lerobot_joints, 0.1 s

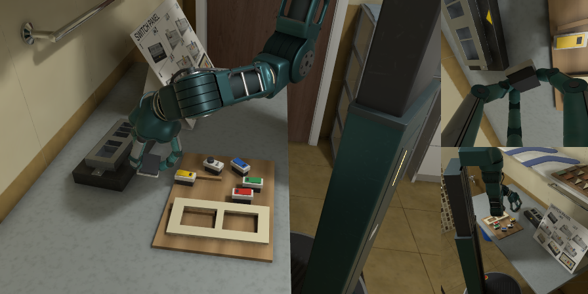R joints -88 12 88 -59 -95 -83, 235 391 103, 34 17 -93, -93 24 -29, 26, tips 0 -9 153, 39 23 154, -8 5 153. Torso joints 796. Base. Camera -264 747 572, 51 -63 -59, -77 -64 2
{"j1.pos": -88.2, "j2.pos": 12.1, "j3.pos": 88.2, "j4.pos": -59.0, "j5.pos": -95.2, "j6.pos": -83.1, "grip.pos": 17, "thumb_x.pos": 0.0, "thumb_y.pos": -8.9, "thumb_z.pos": 153.2, "index_x.pos": 39.2, "index_y.pos": 22.6, "index_z.pos": 153.6, "middle_x.pos": -7.9, "middle_y.pos": 4.6, "middle_z.pos": 153.2, "t1.pos": 795.6, "forward.pos": 0.0, "left.pos": 0.0, "turn_left.pos": 0.0}

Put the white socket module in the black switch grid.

{"j1.pos": -92.3, "j2.pos": 11.8, "j3.pos": 84.4, "j4.pos": -67.1, "j5.pos": -89.6, "j6.pos": -90.0, "grip.pos": 7, "thumb_x.pos": 0.0, "thumb_y.pos": -5.9, "thumb_z.pos": 151.9, "index_x.pos": 18.5, "index_y.pos": 11.4, "index_z.pos": 148.7, "middle_x.pos": -4.1, "middle_y.pos": 1.7, "middle_z.pos": 150.9, "t1.pos": 795.6, "forward.pos": 0.1, "left.pos": 0.0, "turn_left.pos": 0.0}
